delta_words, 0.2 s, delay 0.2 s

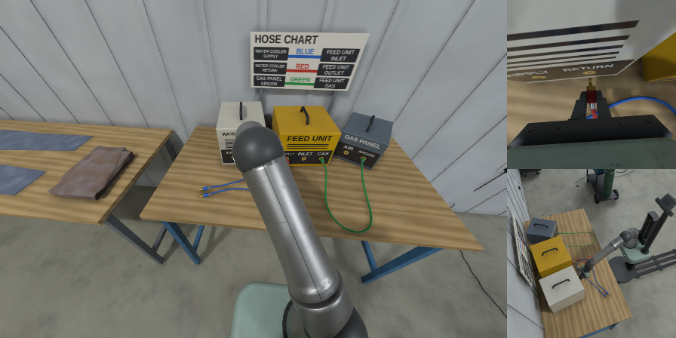R -7 607 655, -2 91 42, 100 0 4, 17. Camera 1516, 0 71 70, 100 0 0

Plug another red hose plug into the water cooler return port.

R away 14 close 16
